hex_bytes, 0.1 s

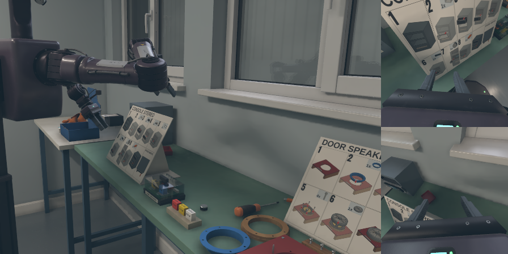R -110 146 1443, 40 62 67, 86 0 -51, 80. L -416 324 1531, 61 79 -6, -10 0 -99, 44. Base. Camera 498, 0 20 98, 100 -2 0

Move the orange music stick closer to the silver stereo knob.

8008008008008008004588008008008008008009877927767DE
